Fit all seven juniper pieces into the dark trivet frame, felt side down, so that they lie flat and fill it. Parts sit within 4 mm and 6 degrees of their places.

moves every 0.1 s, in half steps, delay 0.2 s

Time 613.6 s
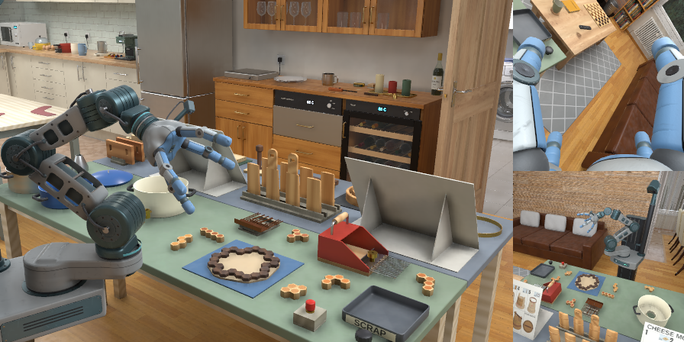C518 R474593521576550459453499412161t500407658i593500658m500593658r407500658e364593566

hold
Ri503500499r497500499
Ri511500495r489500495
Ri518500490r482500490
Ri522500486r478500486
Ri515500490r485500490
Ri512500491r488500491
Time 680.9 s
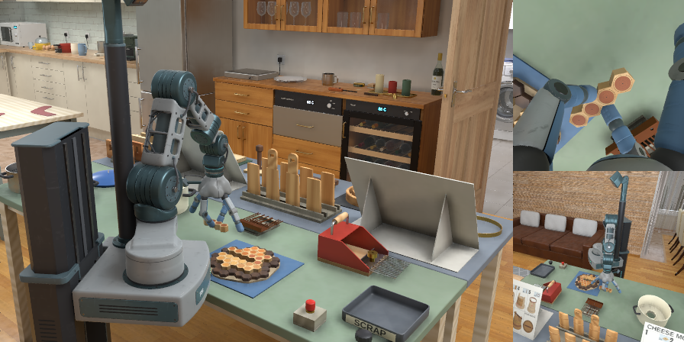C518 R470676657500600501568499573013t500485657i612500647m500517657r387500647e446561610

R559502386500494500500e499490450
R555508390499494501500e497498470
R547516402497496500500i498500501m500492496r502500501e505500486
R535526432e518504501
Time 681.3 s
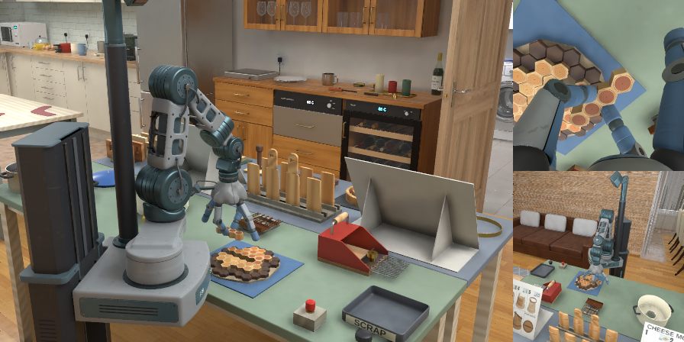C518 R483674632500600501565499576013t500485657i604500652m500517657r395500652e448557596

R521532462499498499500e525508512
R508522486
R501508496
hold
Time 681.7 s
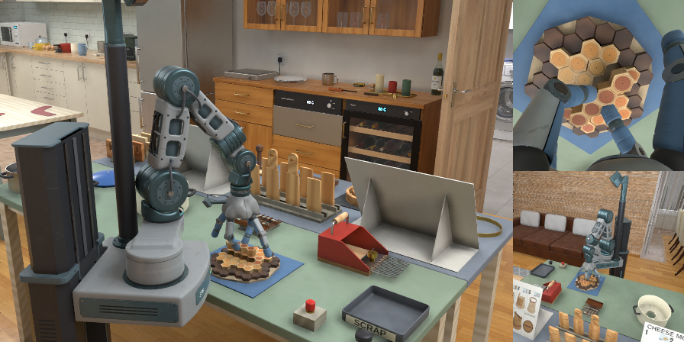C518 R490680617499600501562500578013t500485657i603500653m500517657r397500653e451558595

R500500500
hold
R499500499
R497504497499500501500
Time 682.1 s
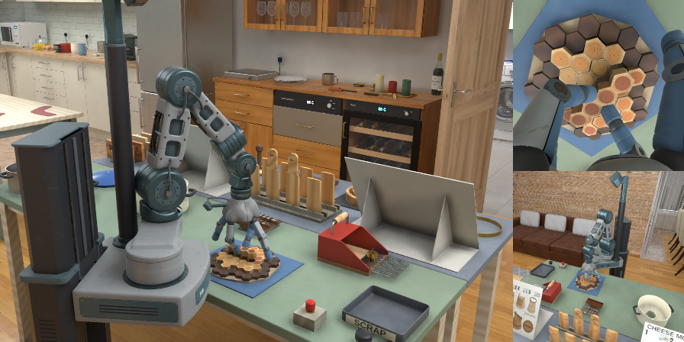C518 R490680617500600500562500578013t500485657i603500653m500517657r397500653e451558595

R497506497
R499506499
R500508500
R500510500
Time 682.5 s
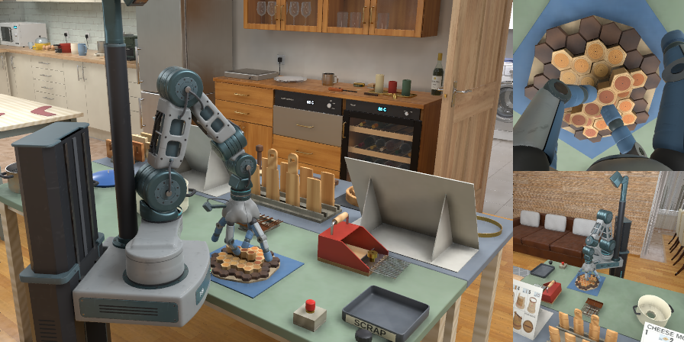C518 R490681616499600500562501578013t500485657i603500653m500517657r397500653e452558595

hold
R499502499
hold
R500500500
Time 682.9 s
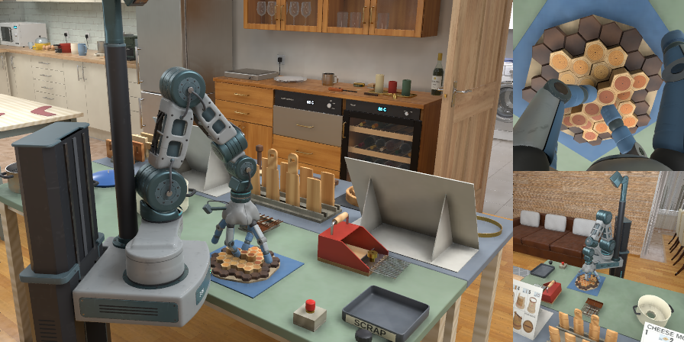C518 R490683616499600500562501578013t500485657i603500653m500517657r397500653e454559596

Rt500504498m500494497
R500502500t500501499m500498499
Rt500499500m500501500
Rt500497500m500503500
Rt500495500m500504500
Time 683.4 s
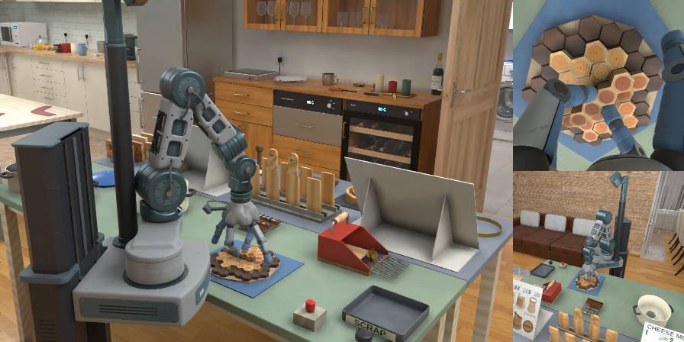C518 R490683616499600500562501578014t500485657i603500653m500517657r397500653e454559596

Rt500496500
Rt500497500i510500494r490500494
R500498500t500494500i514500491m500505500r485500490
R500482500t500483500i514500490m500517500r484500489
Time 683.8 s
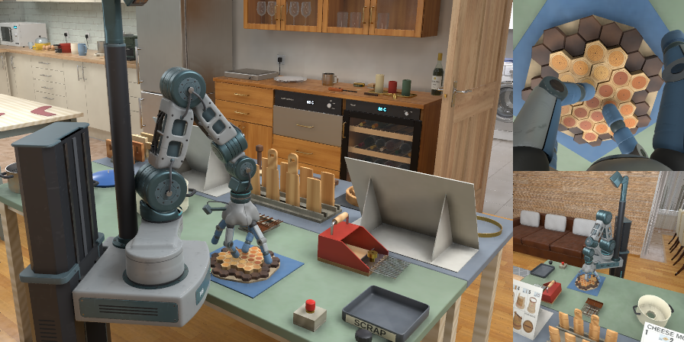C518 R490683616499600500562501578022t500480657i603500653m500521658r397500653e454559596

R500460500t500478500i512500491m500522500r489500491
R500440500i508500494r492500494
R500426500t500491500i505500496r495500496
R500408500i503500497
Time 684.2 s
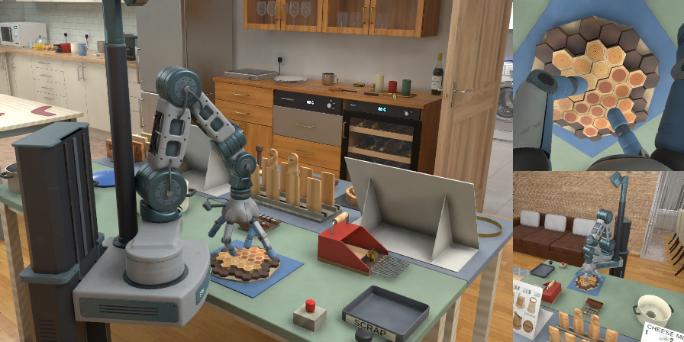C518 R490679616499600500562501578051t500464658i617500643m500534658r381500643e450558594

R500428500i502500498r499500499
R501468499m500501500
Ri501500499
R500502500
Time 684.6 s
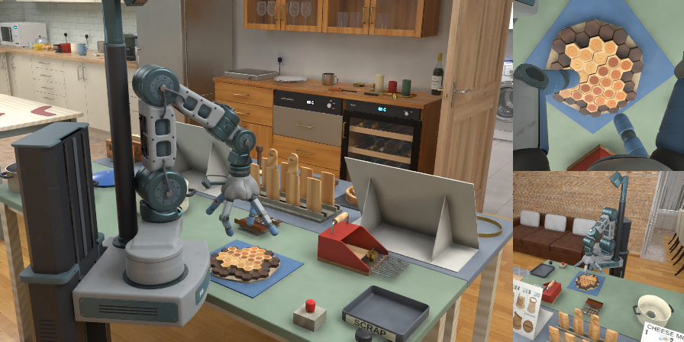C518 R489662616500600500562500578070t500456658i623500639m500544658r376500638e438556587

hold
hold
hold
R521490501504504496500
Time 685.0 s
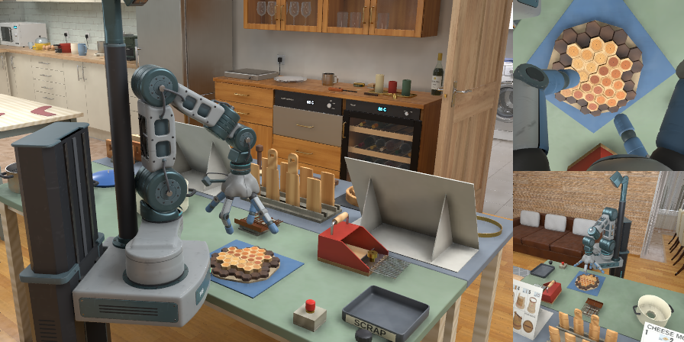C518 R490662616499600500562501578070t500456658i624500638m500544658r376500638e438556587

R545482501508510494500
R559478498510514493500
R565478497511516491500
R569476493512518490500
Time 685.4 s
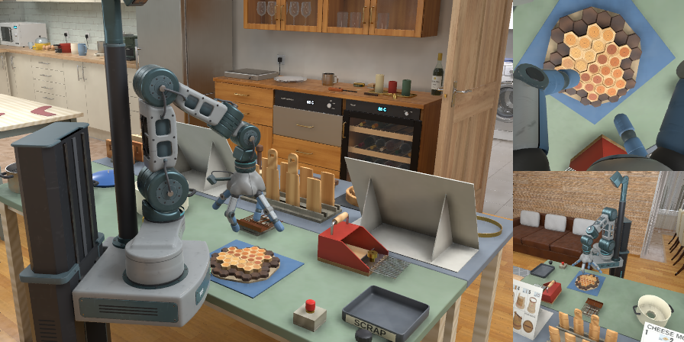C518 R498658616503600504567495574070t500456658i624500638m500544658r376500638e440556587

R575474490511518488500
R579474483512520487500
R581474480514520485500
R585472472514520485500
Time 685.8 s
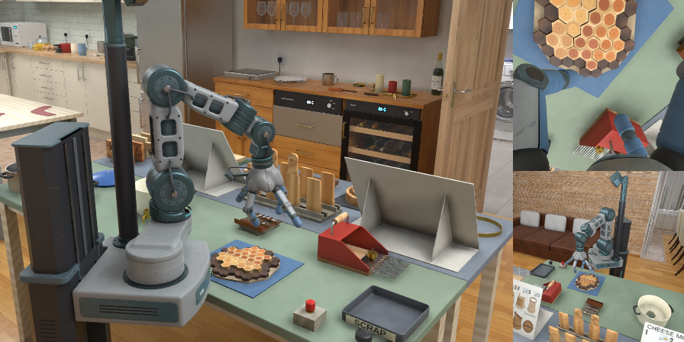C518 R514653614513599512576483563070t500456658i624500638m500544658r376500638e445556587

R586472465512522484500
R587474458512522481500
R587476453512522481500
R586476446512522481500
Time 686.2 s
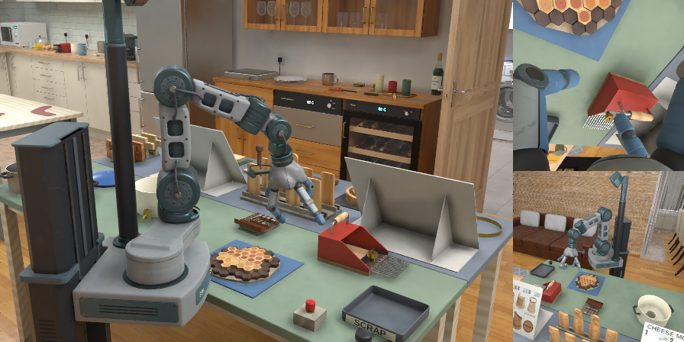C518 R531648609525595517581470550070t500456658i624500638m500544658r376500638e449556586

R585476440512524478500
R579478434510524477500
R576480429509522478500
R572482425506522479500
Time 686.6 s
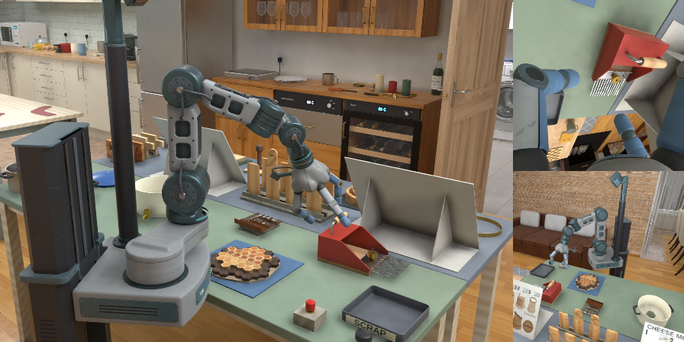C518 R552642595544588519583452530070t500456658i624500638m500544658r376500638e458556584

R568484421506522479500
R559486418506522479500
R553488419505520477500
R546490417503520479500
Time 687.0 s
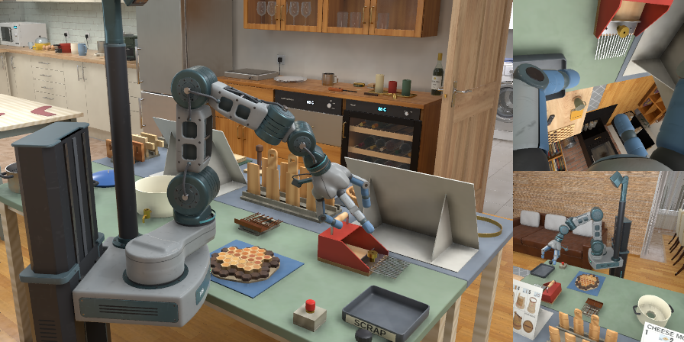C518 R567638578559579515578439514070t500456658i624500638m500544658r376500638e465556580

R539490419503520479500
R532492421502518480500
R525496425502516483500
R520498431501516484500
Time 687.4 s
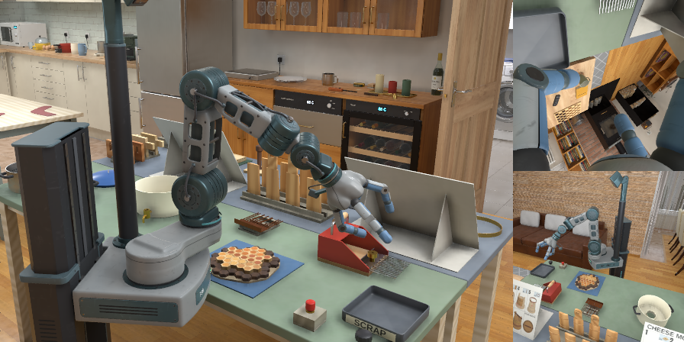C518 R576636560572569507569427502070t500456658i624500638m500544658r376500638e471556576

R513498441499514486500e516508488
R506500464500508492500
hold
R501500499
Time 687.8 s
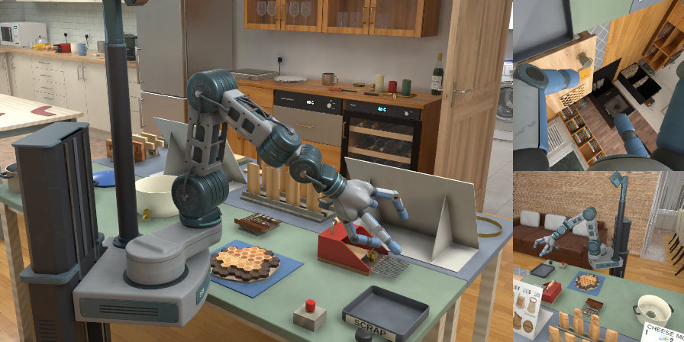C518 R580635548579562501562422496070t500456658i624500638m500544658r376500638e474557573

hold
hold
hold
hold
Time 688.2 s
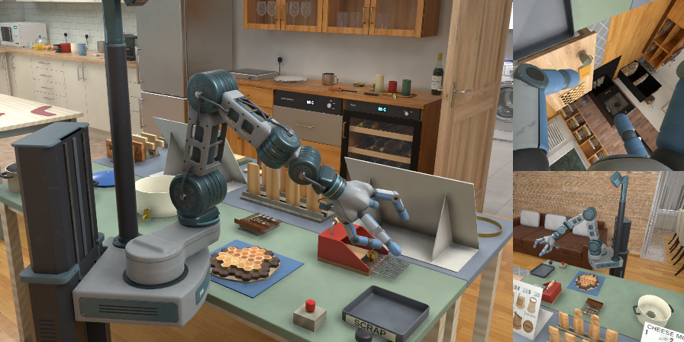C518 R580635547579561501561421495070t500455658i624500638m500544658r376500638e475557573

hold
hold
hold
hold
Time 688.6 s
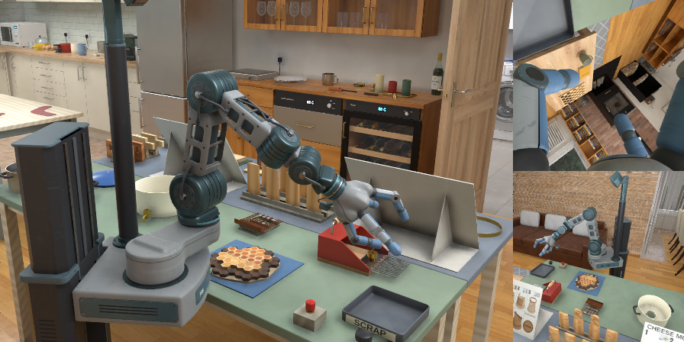C518 R580635547579561501561421496070t500455658i624500638m500544658r376500638e474557573

hold
hold
hold
hold
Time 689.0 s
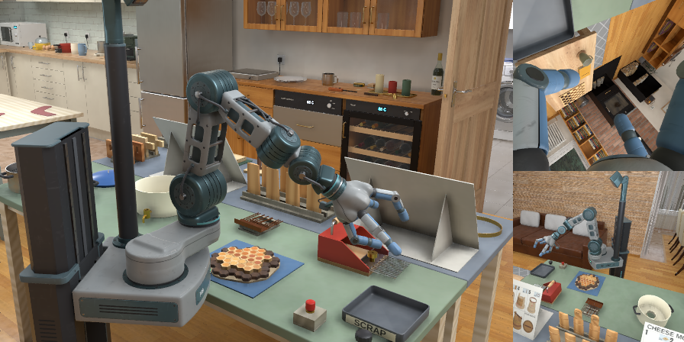C518 R580635547579561501561421496070t500455658i624500638m500544658r376500638e474557573

done
